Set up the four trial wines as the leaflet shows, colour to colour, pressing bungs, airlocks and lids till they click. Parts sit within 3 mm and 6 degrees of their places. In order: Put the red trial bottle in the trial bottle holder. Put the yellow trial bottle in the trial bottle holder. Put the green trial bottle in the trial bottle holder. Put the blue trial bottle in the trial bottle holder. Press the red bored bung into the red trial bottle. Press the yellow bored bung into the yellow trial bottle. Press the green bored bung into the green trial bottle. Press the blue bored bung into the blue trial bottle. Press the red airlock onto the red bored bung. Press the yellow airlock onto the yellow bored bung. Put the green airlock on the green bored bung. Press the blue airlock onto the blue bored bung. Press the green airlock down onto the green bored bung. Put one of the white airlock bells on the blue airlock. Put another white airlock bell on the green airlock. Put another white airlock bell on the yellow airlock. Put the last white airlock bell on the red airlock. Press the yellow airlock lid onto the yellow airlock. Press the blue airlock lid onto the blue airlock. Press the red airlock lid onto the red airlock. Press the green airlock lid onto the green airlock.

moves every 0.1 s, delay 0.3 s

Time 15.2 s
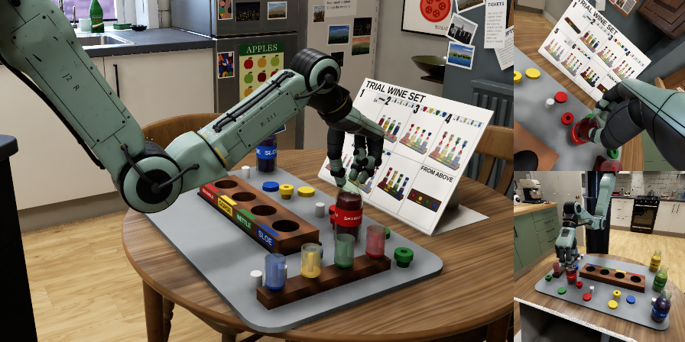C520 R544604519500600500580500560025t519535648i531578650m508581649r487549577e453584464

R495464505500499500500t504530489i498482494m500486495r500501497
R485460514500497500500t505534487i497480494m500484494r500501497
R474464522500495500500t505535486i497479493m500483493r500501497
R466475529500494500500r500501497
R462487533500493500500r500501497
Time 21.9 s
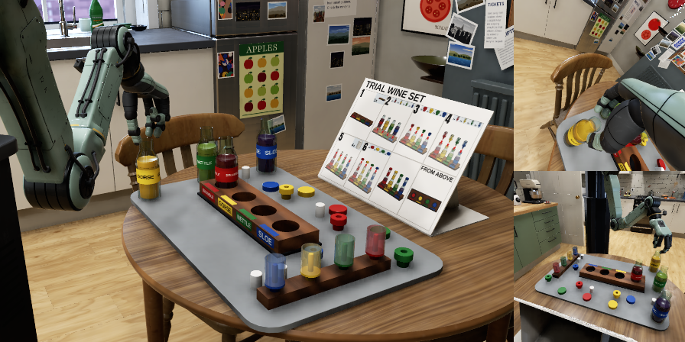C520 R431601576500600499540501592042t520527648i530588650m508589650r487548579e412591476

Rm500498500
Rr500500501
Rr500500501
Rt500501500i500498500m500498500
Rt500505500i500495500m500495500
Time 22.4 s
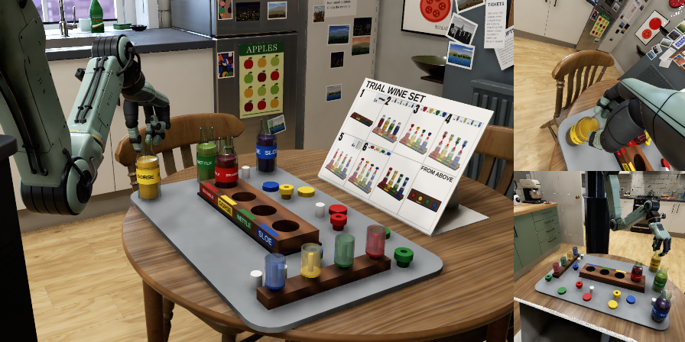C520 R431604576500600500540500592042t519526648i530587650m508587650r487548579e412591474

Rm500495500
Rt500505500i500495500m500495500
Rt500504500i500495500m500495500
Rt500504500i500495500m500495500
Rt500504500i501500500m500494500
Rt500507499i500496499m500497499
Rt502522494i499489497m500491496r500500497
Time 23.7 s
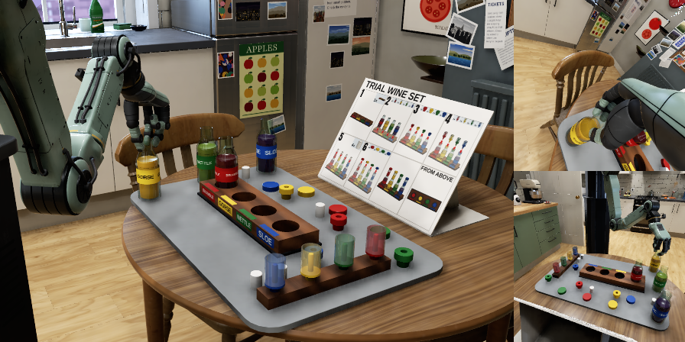C520 R431604576500600500540500592025t520535648i531578650m508578650r487548576e412592474

R529478478t504538484i496479493m499480491r500501497
R537482472r500501497
R541486470r500501497
R542488470
R543489472
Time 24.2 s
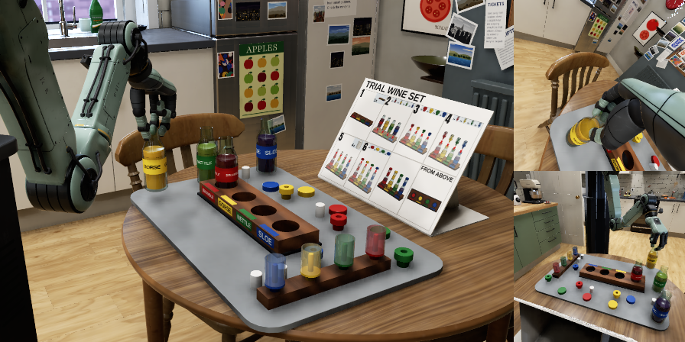C520 R438595571500600500540500592024t520534648i532577650m508578650r487549571e415591475

R544488475r500502499
R547488481
R549488488
R549490500
R547493510
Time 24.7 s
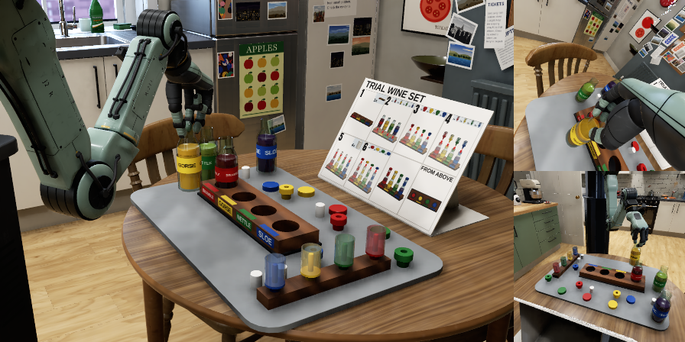C520 R463588554500600500540500592024t520535648i531578650m508578650r487551568e426591472

R538503512
R527513510
R513516505
R504512501
R499506500
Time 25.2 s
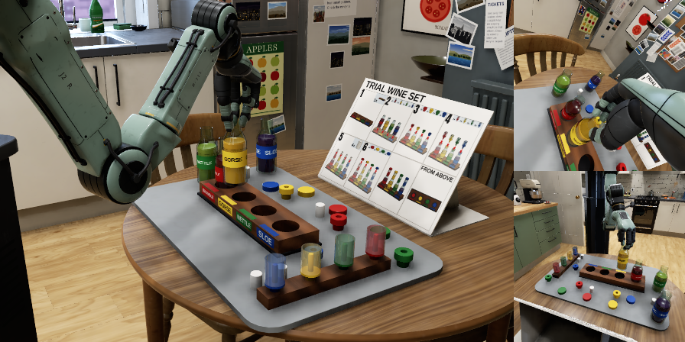C520 R488587556499600499540501592024t520535648i531578650m508578650r487552568e438586478

hold
R499499500
hold
R499500500
R499504500
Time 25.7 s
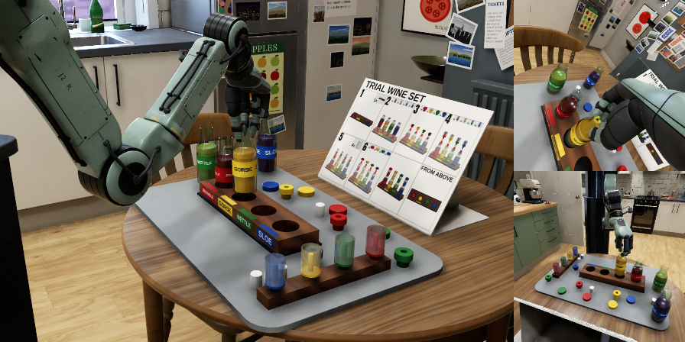C520 R490592557500600500540500592024t520535648i531578650m508578650r487552568e437586476

R500508500
R500509500
R500508500
R500510500
R500511500
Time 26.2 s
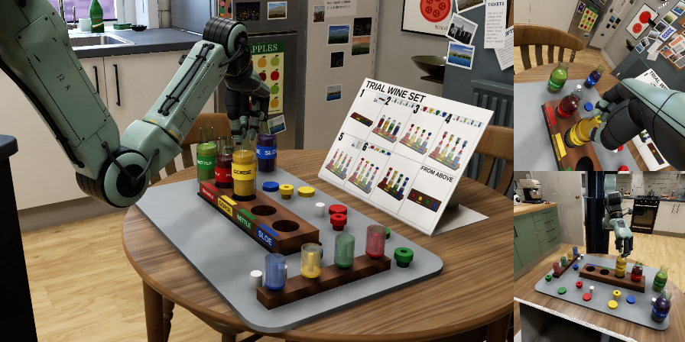C520 R490594557500600500540500592024t520535648i531578650m508578650r487552568e436587475

R499511500
R499509500
R500507500
R500504500
R500501500
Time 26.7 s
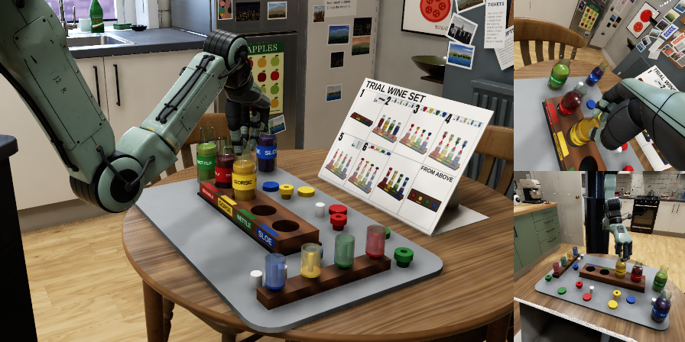C520 R490600557500600500540500592024t520535648i531578650m508578650r487552568e434588473

hold
R500501500
hold
R500502500t504529490i498484495m499485494
Rt501510498i499495499m500495499
R500501500t500499500i500501500m500501500
hold
R499500500i500501500
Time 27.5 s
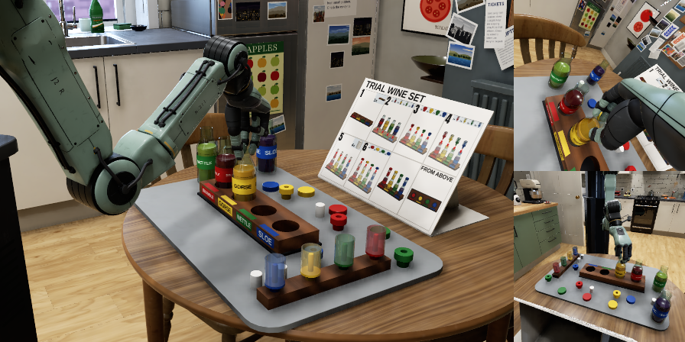C520 R490603557500600500540500592025t520534648i531578650m508578650r487552568e433589472

R499496500t500500499i500501500m500501500
R500492500t500498500i500503500m500503500
R500488500t500494500i499507500m500507500r500498503
R499485502t500490500i500509500m500510499r500497507
R495479510i500508500r500497508
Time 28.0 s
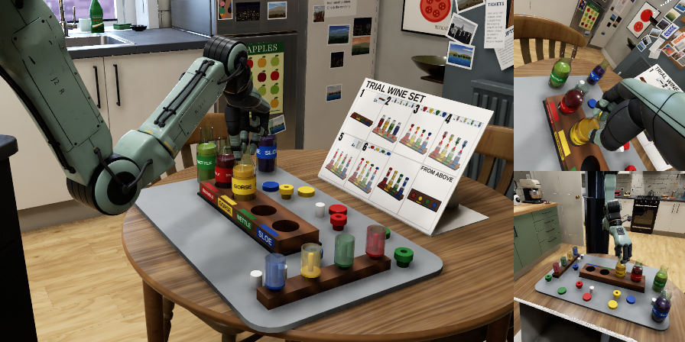C520 R490602557500600500540500592029t519532648i531580650m508580650r487552568e433589472

R489475520t500495500m500504500r500498507
R482480533t500499500r500499505
R476489543r500500504
R473495547
R472499548
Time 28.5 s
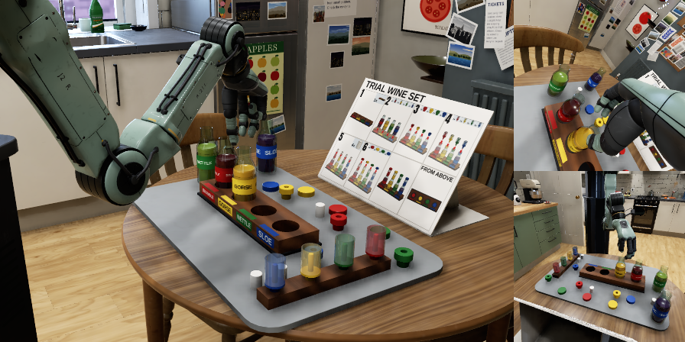C520 R487592562500600500540500592049t519522648i531590650m508590649r487548576e436586478

R473502548
R474503547
R476504543
R480505536
R488508522
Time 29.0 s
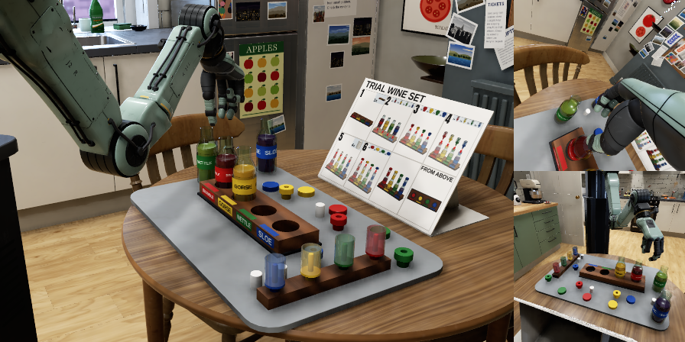C520 R473590587500600499540501592050t519522648i531590650m508590650r487548580e433579494

R496510508
R499508500
R500503499
hold
hold
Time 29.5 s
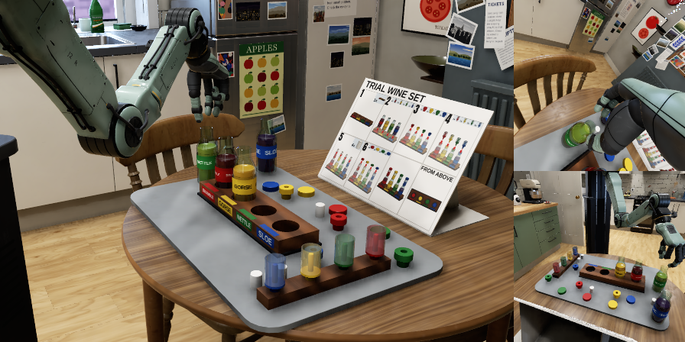C520 R465594602500600499540501592050t519522648i531590650m508590650r487548580e430575501

R500507500t500501501i500497500m500498500
R499514499t500501500i500498500m500499500
R499519499t501508499i499495499m500496499r500500499
R499520499t500502500i500499500m500499500r500499500
R499516499t500504500i500497500m500498500r500500499
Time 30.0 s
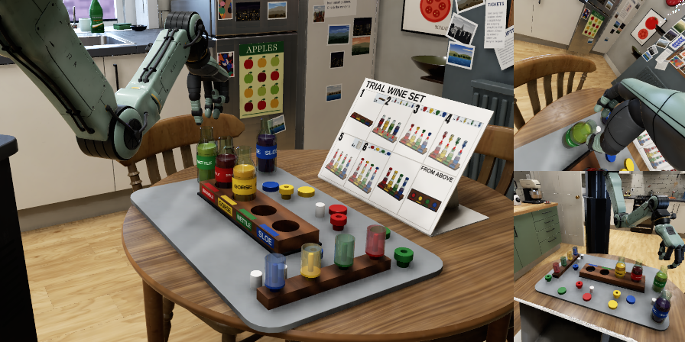C520 R465595602500600500540500592049t519522648i531590650m508590650r487548580e430576501

R500510500t500509499i500495499m500495499r500500497
Rt500499500i500501500m500499500r500500501
R500501500i500502500m500501500
Rm500503501r500500502
Ri500501500
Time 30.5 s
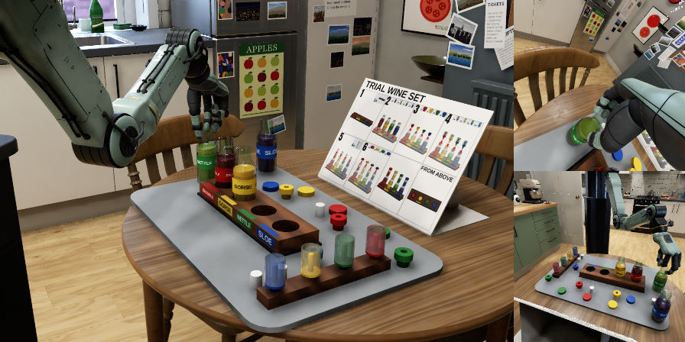C520 R464604602500600500540500592038t520528648i531585650m508586649r487548578e428578498

Rt500501500i500499500m500499500
Rt500505500i500495500m500495500
hold
Rt500504500i500495500m500495500
Rt500503500i500495500m500500499
Rt500503500i500495500m500501500
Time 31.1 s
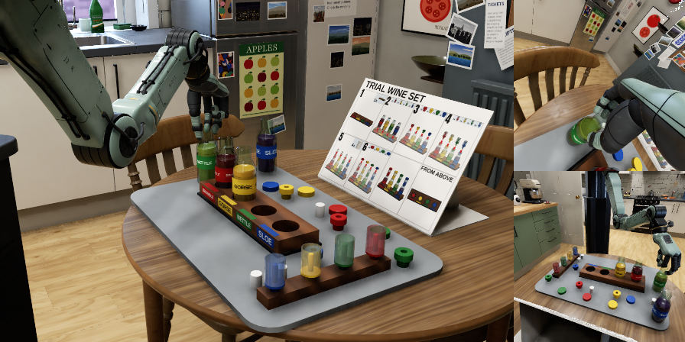C520 R464604602500600500540500592040t519527648i531585650m508586650r487548580e428578498

Rt500503500i500495500
Rt500504500i500501500
Rt500506499i499496499m500497499
Rt502520494i498489496m499490496r500501497
Rt503532488i497480494m499483494r500500496
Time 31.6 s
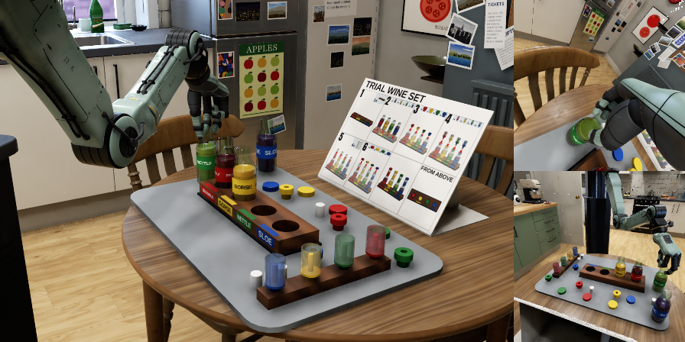C520 R464604602500600500540500592031t520532649i531579650m508584650r487548580e428578498

Rt504533487i497480493
R500498500t503526491i498483495m500488496r500500497
R500494500t503524492m500489496r500500497
R500486500r500500497
R500472500t504529490i497482495m500487496r500501497
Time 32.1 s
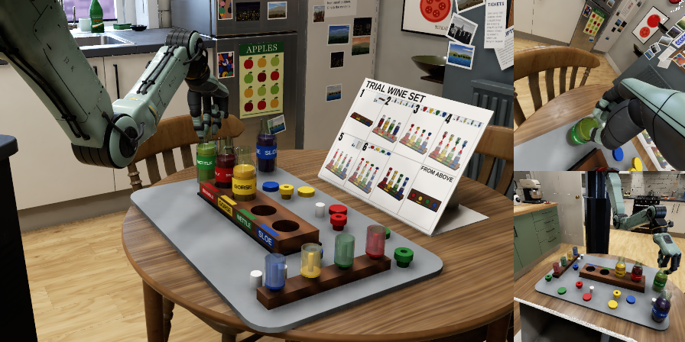C520 R464604602500600500540500592025t519536648i531578650m507581649r487548576e428578498

R500459500t505532488i497480494m500485495r500501497
R500450500t505536485i497478492m499483493r500501497
R502446499r500501497
R507445496500501500500r500501497
R515448492500502500500r500501498
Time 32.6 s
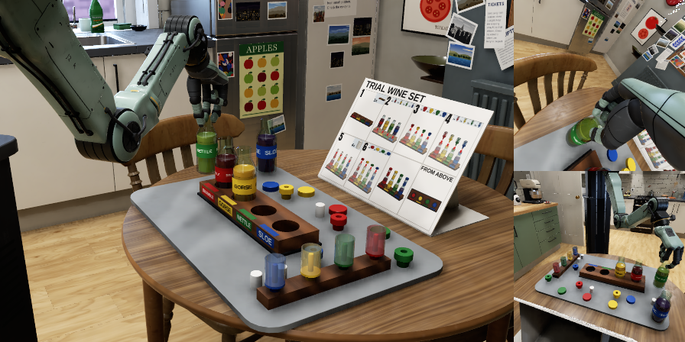C520 R464594602500600500540500592025t519535648i531578650m508581649r487549572e430576501

R527460485500503500500
R539473479500503500500
R545491475499504500500
R547504475499504500500
R546513475500504500500
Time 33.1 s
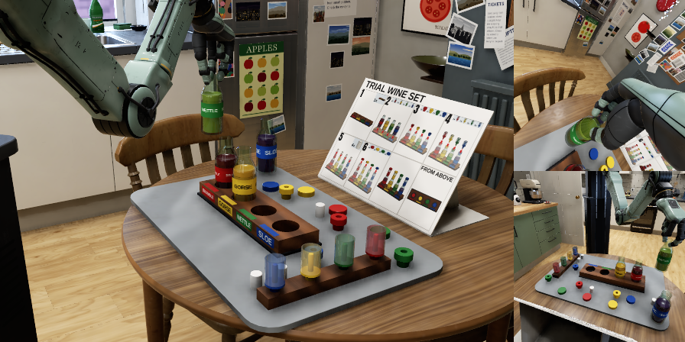C520 R473566597500600501543499590024t518536648i532577650m507580649r487551568e439566509

R545516475500504500500
R543518472500505500500t507536485i495479492m500484494r500501499
R540517469500505500500
R533518463500504500500
R524519458500504499500
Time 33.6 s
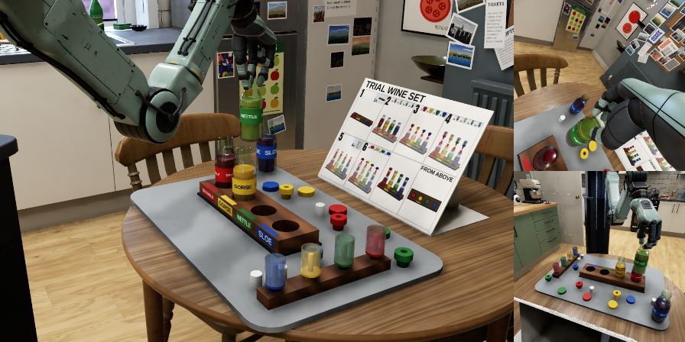C520 R496570585500600500549500587024t518536648i532577650m507580649r487551568e448568502

R510518453500504499500
R497515450500504499500
R486514450499505500500
R479513453499505500500
R479512458499504500500
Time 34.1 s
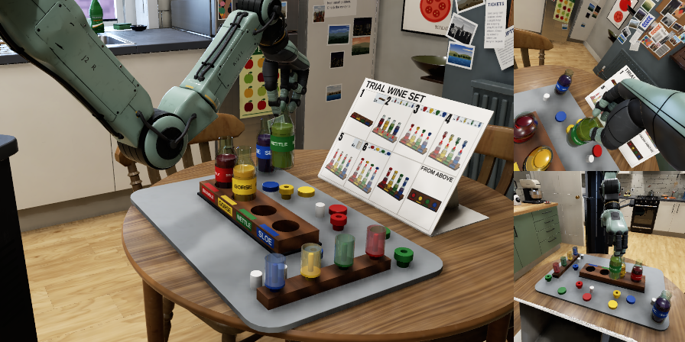C520 R511581564500600501556499583024t519536648i531578650m507580649r487552567e451576487

R483512465499503501500
R489512479
R495512492
R499507499
hold
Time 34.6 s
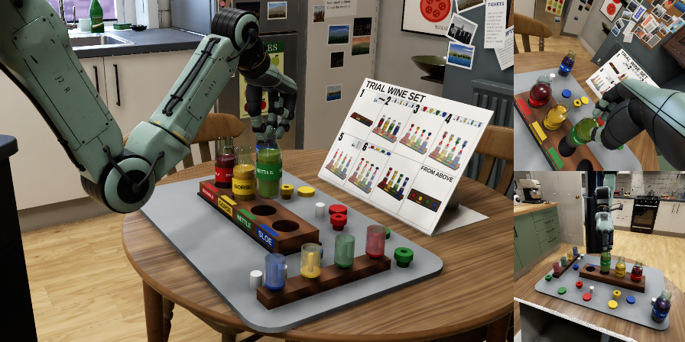C520 R502588540501600501562499578024t519536648i531578650m507580649r487552567e438588470

hold
hold
hold
R499503500
R498508500
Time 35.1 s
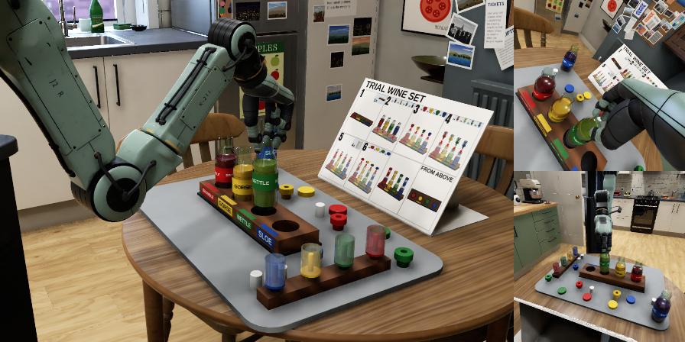C520 R501592538500600500562500578024t519536648i531578650m507580649r487552567e436589468

R498509500
R499508500
R500509500i497477491m501485494
R500511499
R500511499
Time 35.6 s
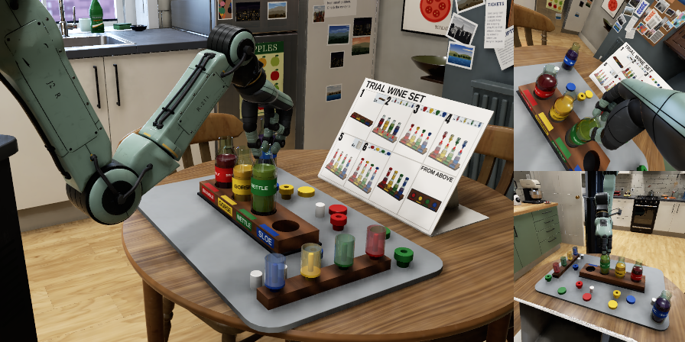C520 R501596538500600500562500578024t519536648i531578650m507580649r487552567e434590466

R500510500
R500507500
R500504500
hold
R499500500
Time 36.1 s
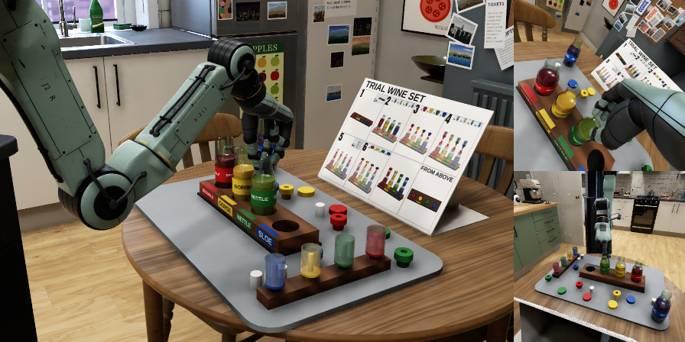C520 R501602538500600500562500578024t519536648i532577650m508580649r487552567e431591464

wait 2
Rt506528490i496483494m499489496
Rt502510498i498494499m500496499
Rt500499500i500501500m501500500
R500499499m501501500
R500496499m500501500
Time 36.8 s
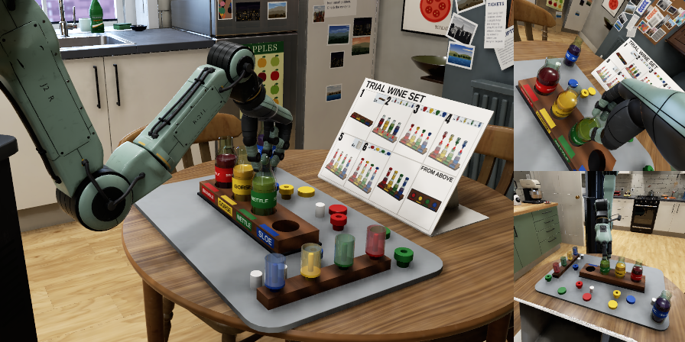C520 R501603538500600500562500578024t519535648i532577650m508580649r487552567e431592464

R500491500t500500499i500501500m500501500
R500487500t500498500i500502500m500503500
R500485502t500493500i500507500m500507500r500499504
R501480510t500490500i499510499m500510500r500497507
R501475522r500497509
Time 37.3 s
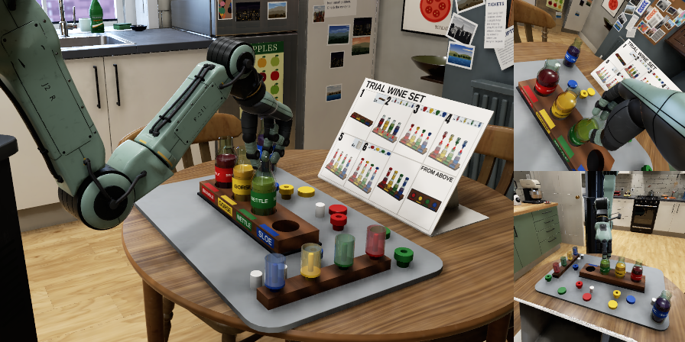C520 R501599538500600500562500578030t519532648i532580650m509582649r487552567e432591465

R501480536i499504500r500498508
R501488548m499500500
R502494554m500498500r500500503
R502497555t501500501m500498500r500500502
R501499555
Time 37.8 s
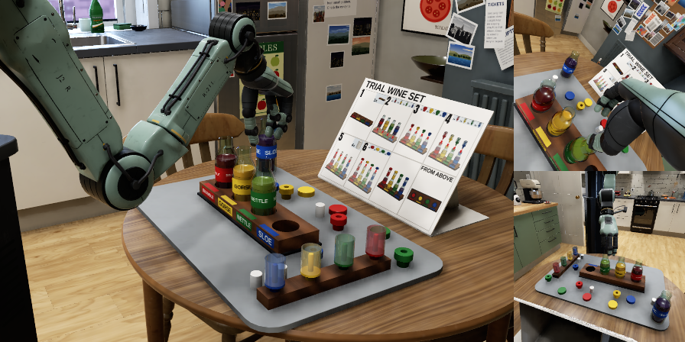C520 R501590550500600500562500578050t519523648i531590650m509592650r487548577e438587473

R501501554
R501501554
R502501554
R502501555
R502501554
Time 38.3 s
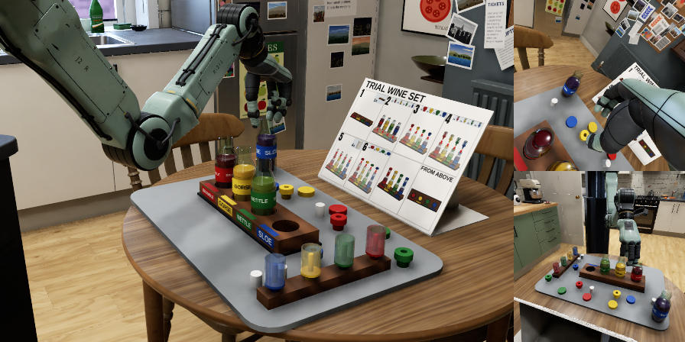C520 R502589582499600499562501578049t520522649i531590650m508590649r487548580e445574496

R501501550
R501502547
R502503542
R502503537
R502505530
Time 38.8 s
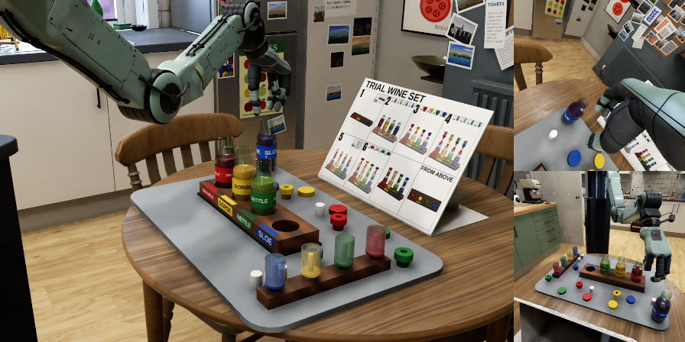C520 R503590608499600499562502578049t520523649i531590650m508590649r487548580e447561510

R501508517
R500510506
hold
hold
hold
